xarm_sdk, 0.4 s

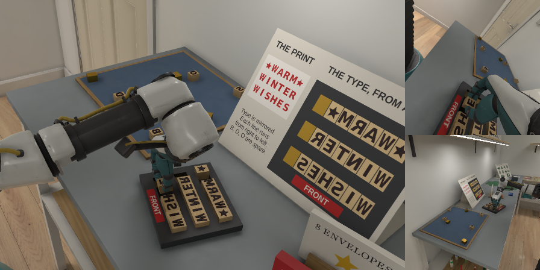R 439 -525 47, 0 0 -100, 52 86 0, 17, tips 15 30 124, 23 62 125, 6 61 125, -10 43 56, -22 42 51. Base. Camera -6 -961 635, 63 49 -60, 65 -76 6
arm.set_servo_cartesian([438.6, -525.5, 47.3, 179.9, -0.3, 148.8])
arm.set_gripper_position(150)
arm.move_thumb(15.0, 29.6, 123.9)
arm.move_index(23.3, 61.6, 125.1)
arm.move_middle(6.2, 61.5, 125.0)
arm.move_ring(-10.1, 43.3, 55.8)
arm.move_little(-22.0, 41.7, 50.7)
base.move(0.0, 0.0, 0.0)

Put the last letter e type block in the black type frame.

arm.set_servo_cartesian([444.9, -514.8, 40.0, 179.9, -0.3, 148.8])
arm.set_gripper_position(18)
arm.move_thumb(16.4, 42.5, 120.1)
arm.move_index(22.4, 55.3, 123.2)
arm.move_middle(5.6, 55.2, 122.8)
arm.move_ring(-10.3, 43.6, 55.6)
arm.move_little(-21.3, 40.9, 51.4)
base.move(0.0, -0.1, 0.0)
